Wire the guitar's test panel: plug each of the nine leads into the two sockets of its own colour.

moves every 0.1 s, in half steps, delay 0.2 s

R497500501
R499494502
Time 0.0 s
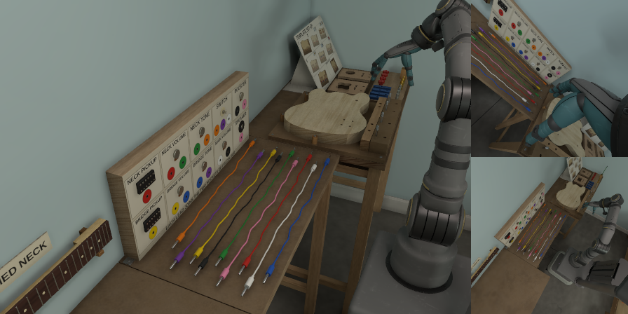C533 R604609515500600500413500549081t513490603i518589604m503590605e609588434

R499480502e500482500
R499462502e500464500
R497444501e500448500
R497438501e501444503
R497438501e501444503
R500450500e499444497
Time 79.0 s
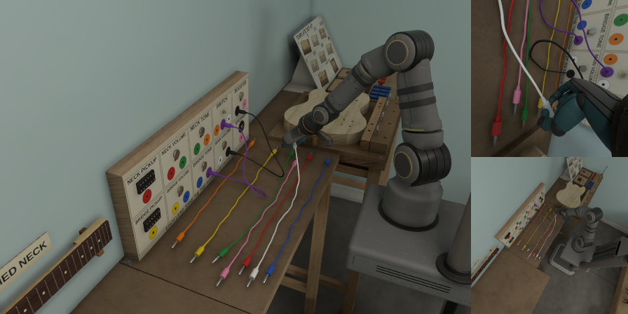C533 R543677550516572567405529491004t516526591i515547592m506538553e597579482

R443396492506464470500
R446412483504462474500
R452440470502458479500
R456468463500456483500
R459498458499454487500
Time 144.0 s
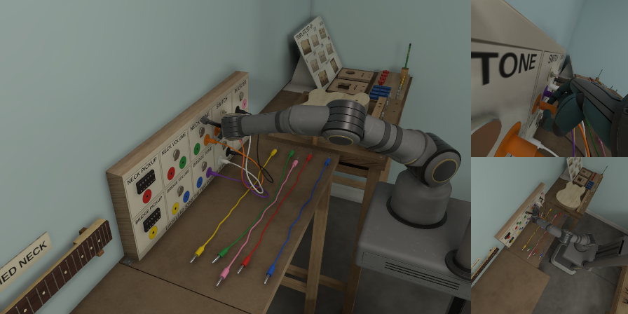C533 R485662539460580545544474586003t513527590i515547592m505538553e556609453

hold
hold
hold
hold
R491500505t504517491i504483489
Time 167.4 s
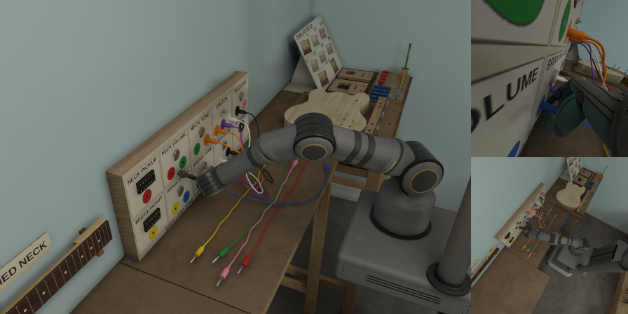C533 R471692511459583538546482587002t510528589i515547592m506538552e540615448

hold
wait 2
R493504506t504512494i503487492
R501504503t500500501i500499500
R503502503t500499500i500501500
R503502503t500498500i500501500
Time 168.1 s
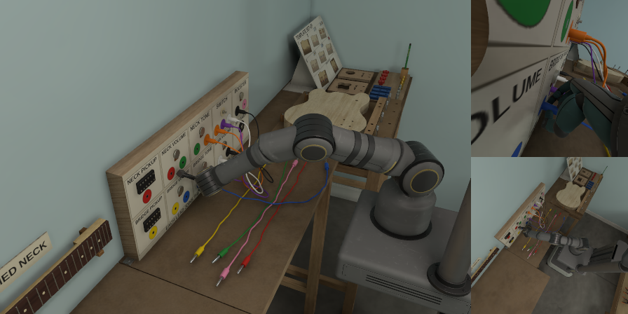C533 R470692511459583538546482587002t510528589i515548592m506538552e540615448

R504496501t500497500i500501500
R505486498t500497500i500502500
R509474493t501491501i499511499m500499504
R513462488t502484502i498515499m500498506
R524458484t503489501m500499507e521458480
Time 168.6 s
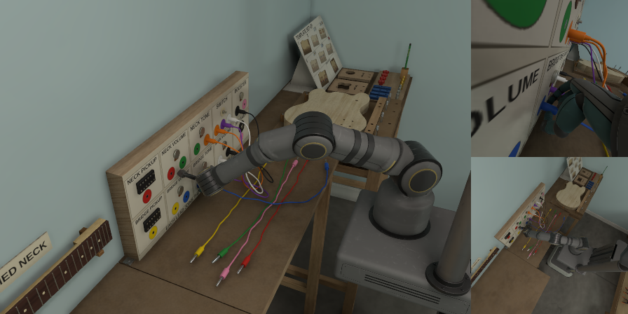C533 R470692511459583538545482587007t509525589i515550592m506538552e540614448

R531458482501498498500t503496501m500500506e527452476
R539464483501492496500i500502500e529452475
R547472484504486491500m500500503
R562478484504476484500
R579480484506468479500
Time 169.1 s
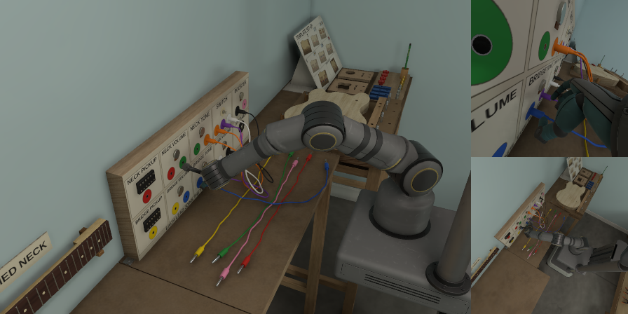C533 R476684507459583537543481588025t513514591i513565591m506537561e546604443

R598480485508462475500
R610482488509462473500
R615486498510462470500
R613490508509462467500e567446494
R606492525510464465500
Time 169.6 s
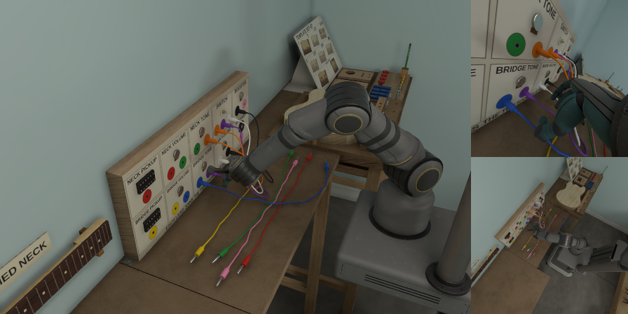C533 R494680504464587533518472594024t513514591i514565592m506537562e559590439

R598494539508466462500
R585496556508468462500
R575496571507468460500
R564498582507470460500
R561500589506470459500
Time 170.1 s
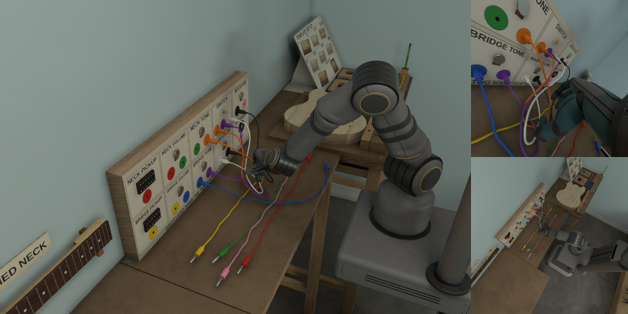C533 R513678509476592532489465593024t513514591i514565592m506537562e567583441

R558502592506472459500
R557502594506470459500
R561502591506470459500
R565504586504470458500
R572506574503468460500
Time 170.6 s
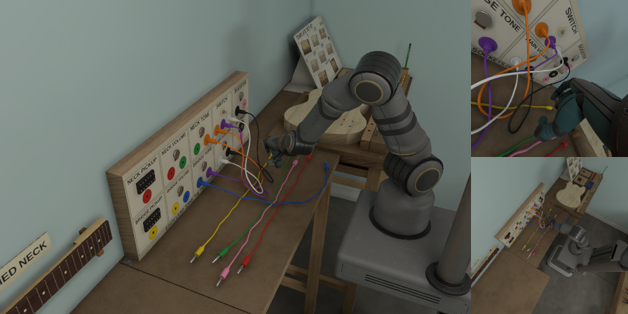C533 R527678528498594533457469585024t513514591i514565592m506537562e569581451

R578506563504466463500
R586506549503466465500
R590506538504464467500
R591508526503464471500
R590508517503464475500
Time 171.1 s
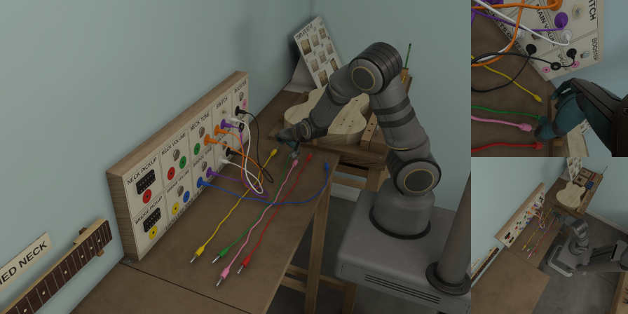C533 R543679542515591537433482572024t513514591i514565592m506537562e575579462

R587510509502464479500
R585510504503462482500
R581514498505458483500
R575516495506456485500
R565520494507454488500
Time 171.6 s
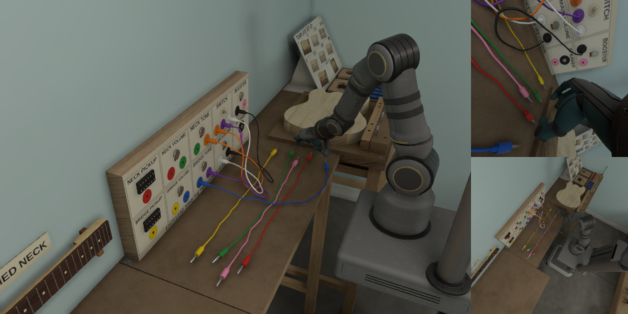C533 R561681545520587545415493552024t513514591i514565592m506537562e586577468

R552522495506454490500
R537524493507456492500
R526524495507462492500
R514526497506472496500
R506528500503482497500
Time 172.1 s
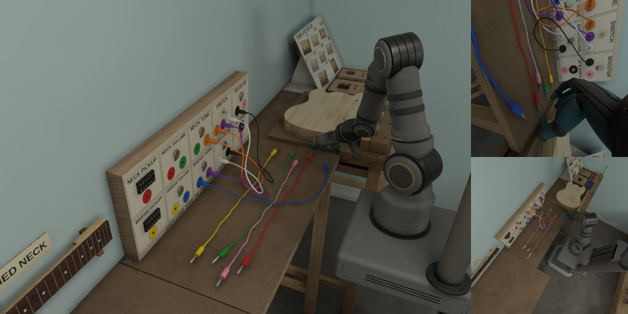C533 R572685545511583554403498523024t513514591i514565592m506537562e588579475

R504522501
R502512501501496498500
R500504500
hold
hold
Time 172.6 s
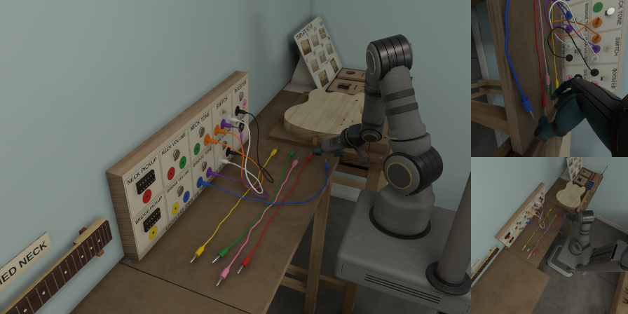C533 R574689545506582557401499512024t513514591i514565592m506537562e586582480

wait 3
R497500501
hold
hold
R498500499
hold
hold
R497514501500498500500t500502500i500497500
R499530502t501504500i501495500
R499546502
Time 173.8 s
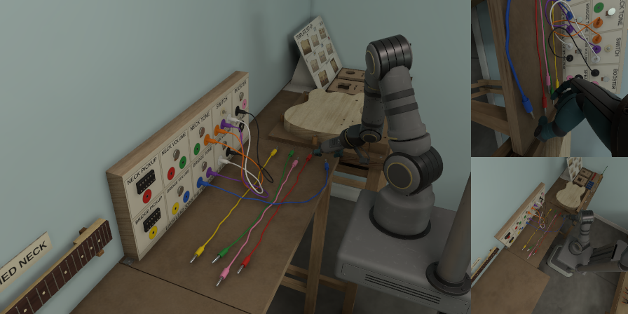C533 R574689544507582557401500512024t513514591i514565592m506537562e586582479

R499552502500498500500t501503499i501495500
R499548502i500495500
R498538499t500502500i500495500
R498524499t500503500i500495500
Rt500504500i500495500
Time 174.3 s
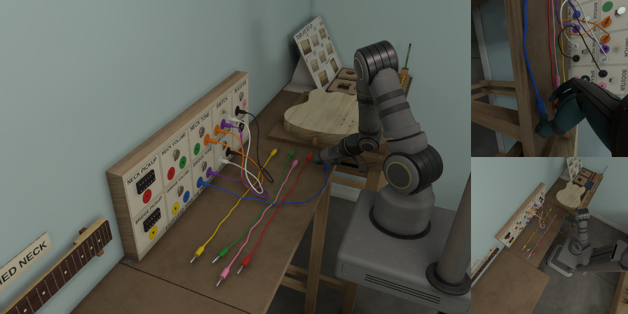C533 R573699545506582557401500511015t514519590i514556592m506537562e581588488

Rt501504500i501495500
Rt501504500i501495500
Rt501504500i501495500
Ri500495500
Rt500503500i500495500
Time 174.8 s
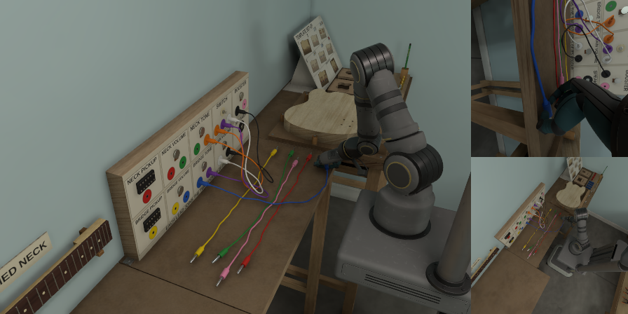C533 R573700545506582557401499511007t515523591i515550592m506537562e580590489

Rt500502499i500497498
Rt501509495i502492494m500500498
Rt501515492i503487490m500500497
R500486500t501516492i503486490
R496460499t502517491i503484489m500500497
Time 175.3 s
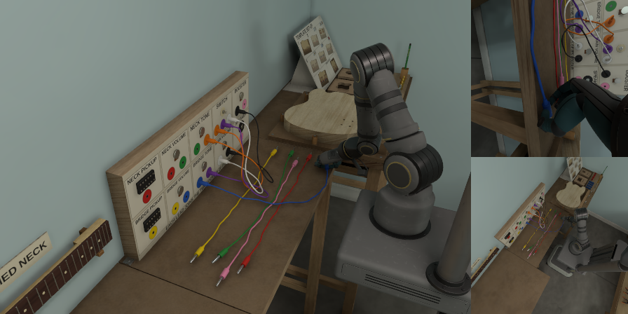C533 R573700544506582557401500511004t515525590i516548591m506537562e580590489

R487436495500494500500i503484490m500500497
R472424484501484498500
R448424473501474498500i503484489m500500497
R424430459500466500500
R404438449501462503500
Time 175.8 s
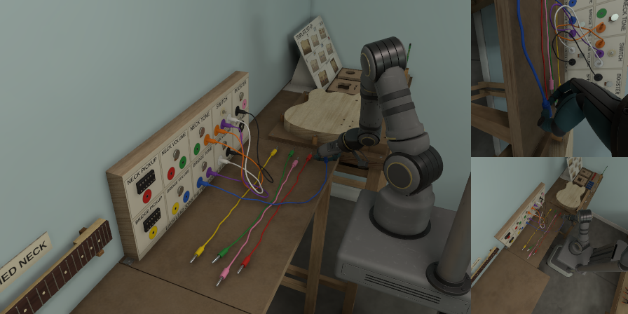C533 R571691543503582557400500506004t515526591i516547592m506537557e584584482

R392448442501460503500m500500498
R387454438500460504500
R388458436499460504500
R388460436500458506500m500501498
R388462434499456508500
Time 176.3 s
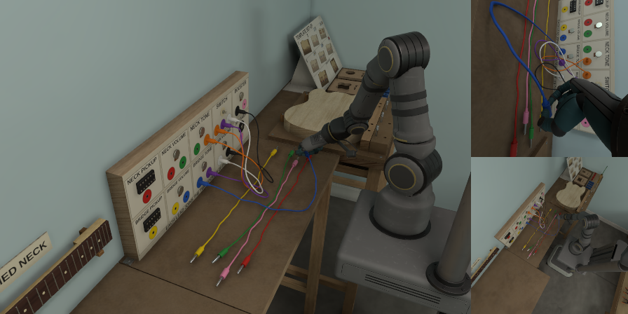C533 R548678531486581556403499477004t515526591i516547592m506537554e590576467

R387466433499456508500
R387468431499454508500
R388472430499454508500
R390478426499454508500
R388488423498454506500
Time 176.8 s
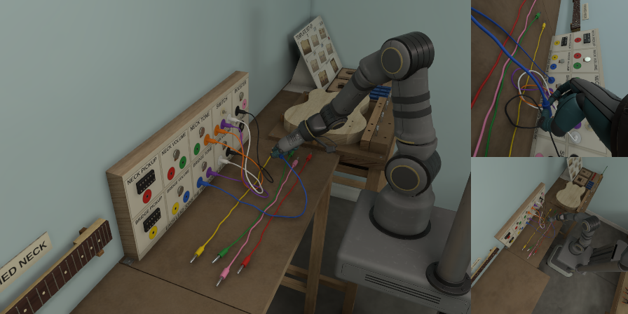C533 R525671517465580548415494448004t515526591i516547592m506538553e588576464

R389500421499456504500
R392514420500458500500
R396530420501460498500
R400546421502462494500
R406558424501464492500
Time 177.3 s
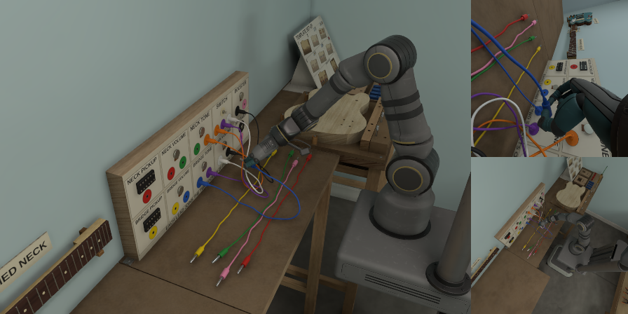C533 R502672500451580535434493425004t515526591i516547592m506538553e579579466

R408568429500466489500
R411572437500468485500
R417568454500472485500
R426556470501478486500
R435540491502484490500
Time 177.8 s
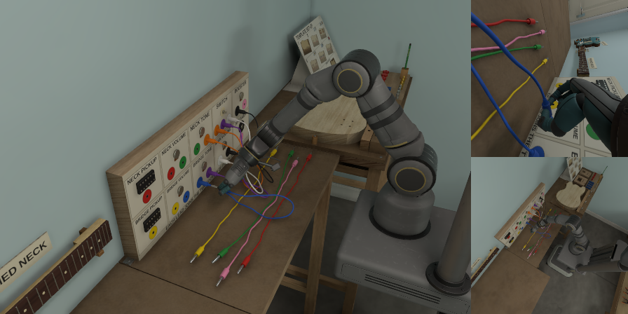C533 R483685486451584523454498411004t515526591i516547592m506538553e562589469

R439528508
R451518515
R470510512
R487504506
hold
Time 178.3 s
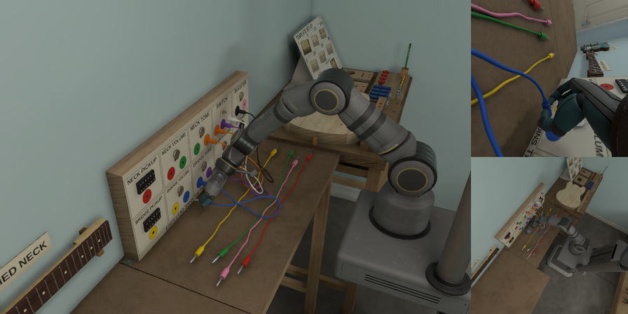C533 R472692486454586521460500408004t515526591i516547592m506538553e553599471

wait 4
R502498501
hold
hold
hold
R496494505
R490490509
R487492510
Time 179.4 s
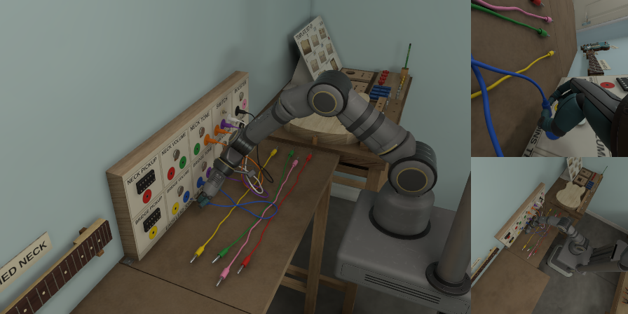C533 R471692486453586521460500408004t515526591i516547592m506538553e552599471

R487496510
R488498508
R488500508
R489500506
R489500506
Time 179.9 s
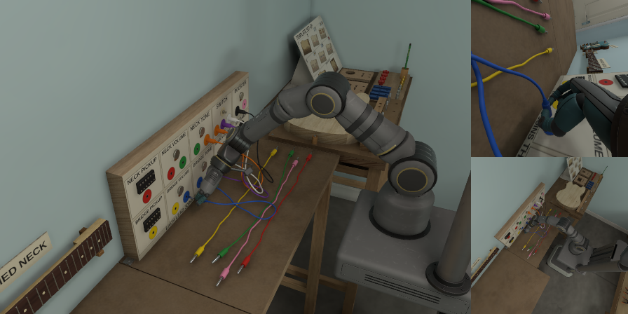C533 R469691488453586521460500408004t515526591i516547592m506538553e551601471

hold
hold
hold
hold
R497500501t503523485i505479483
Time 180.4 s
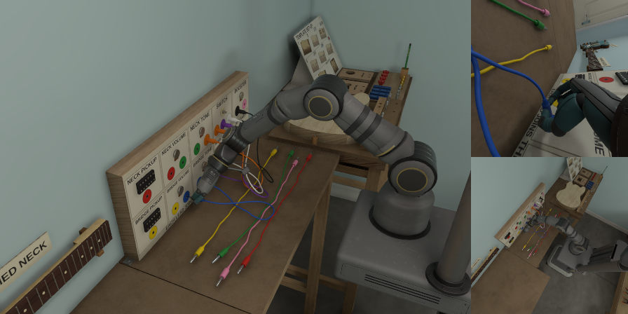C533 R467691489453586521460500408004t515526591i516547592m506538553e550602471

R495504502t503524484i505478481
R492506503t503526483i505476481
R490506504498500499500i506476480
R489504506
R486502507
R484500509
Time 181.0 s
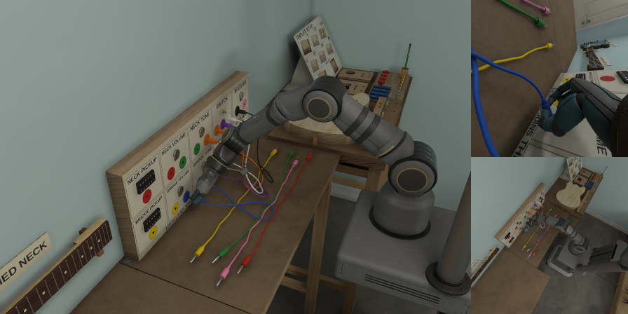C533 R466692489454586520460500408004t515526592i516547593m506538553e549604472

R483502510
R485500511
R485500511
R480500513
R480502513
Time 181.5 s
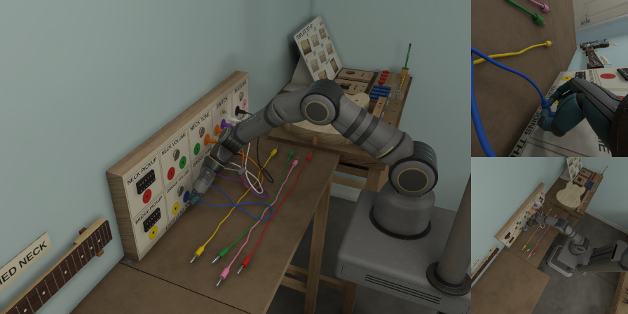C533 R464692490454586520460500408004t516526592i516547592m506538553e548606472

R479502515
R481502514
R480502513
R480502513
R482502512
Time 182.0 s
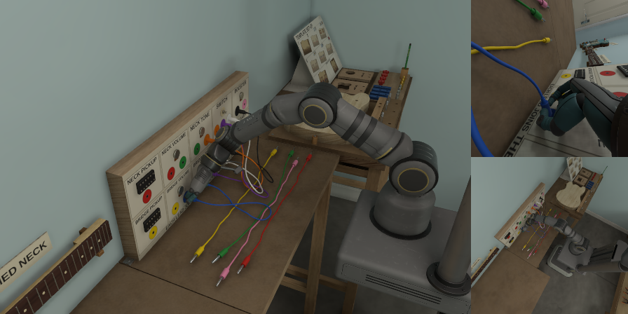C533 R462691491454586520460500408004t517526592i516547592m506538553e547608472

hold
hold
R485504511
hold
hold
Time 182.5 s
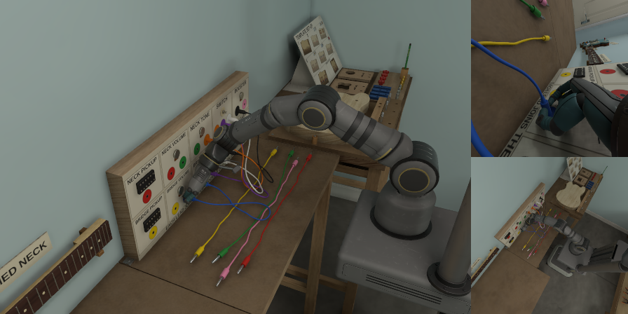C533 R461691491454586520461500408004t519526591i516546592m506538553e546609473

R495504507t500524485i505479483
R501504503t499512495i502489494
R503502503t500499500i500499500
Ri500501500
R504496501t500498500i500502500
R506486500t500497500i500502500
R512474496t500495500i500504500
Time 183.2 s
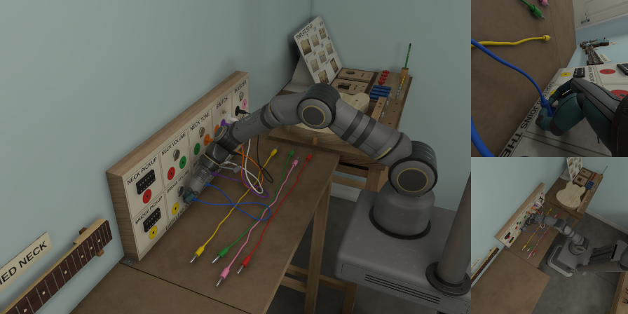C533 R461691491453586520460500408005t519525591i515547592m506538553e547608472

R516462493t498492501i499511499m500499504
R521460491498502499500t496489500i498515499m500500505
R522460489494506500500t496493499m500500505
R522468489488514497500t497498499m500500505
R518478488483520495500m500500505
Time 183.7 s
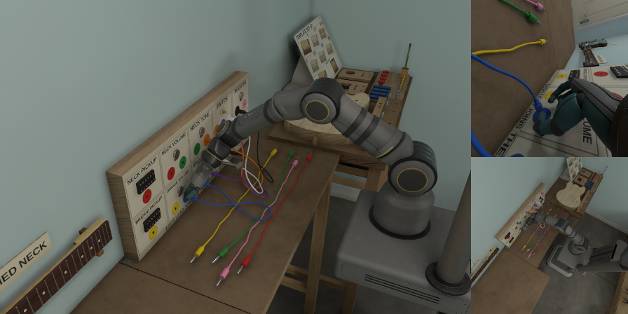C533 R463687490454586520460500409018t517516592i515558592m506537555e549603471

R516486487478528496500t499501500m500499504
R517490483473534493500
R519494480471538493500
R520496478469540492500
R521500474469540492500
